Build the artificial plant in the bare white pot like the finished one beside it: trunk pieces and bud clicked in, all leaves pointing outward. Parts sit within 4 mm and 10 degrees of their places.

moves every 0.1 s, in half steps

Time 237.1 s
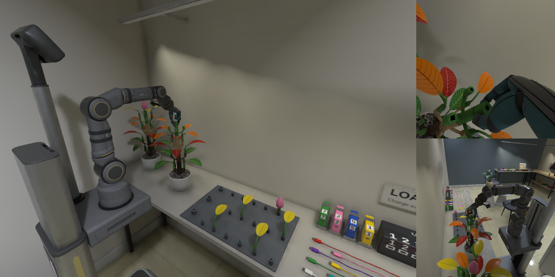C519 R453572522501600500566500575010t512524604i513554606m505538553e392532437

Rt501488500i500513499
Rt501487500i500513500m500499507
Rm500499506
Rm500500505
hold
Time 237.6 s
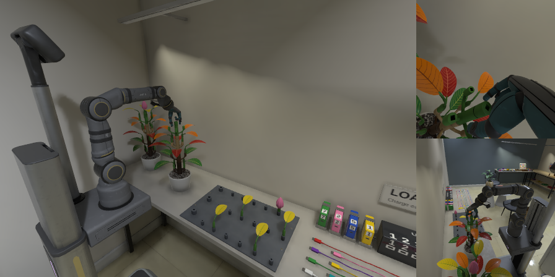C519 R453572522500600500566500575030t513510604i513568606m505536561e392532437

hold
Rm500500501
R502494499
R502486499
R502472499
R502458501
R501452502
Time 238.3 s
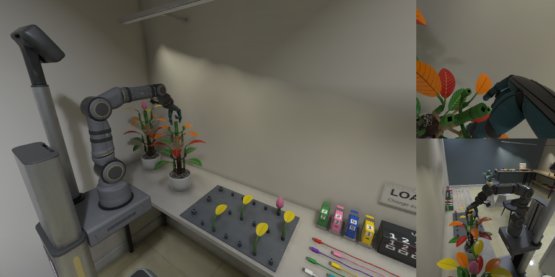C519 R453569522500600500566500575030t513509604i513568606m505536562e393532437

R500454500
R500464500
R502478499
hold
hold
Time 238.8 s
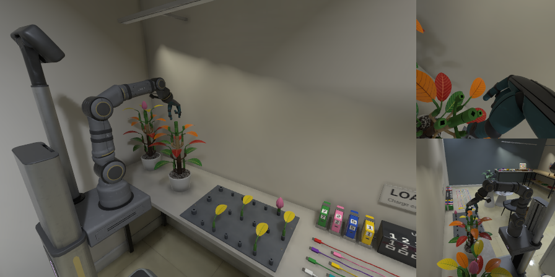C519 R453562522501600500566500575030t513509604i513568606m505536562e393532438

hold
hold
Rt500498501i501504501m500500504
Rt500492501i503510501m499504519
Rt500485500i505515500m499520535
Rt500483498i505516498m499546537
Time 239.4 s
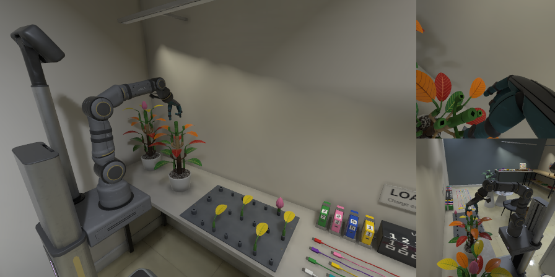C519 R453562522500600500566500575052t512499605i516581606m504545590e393532438

Ri505511498m501548524
Rm502533507
Rm501516500
hold
hold
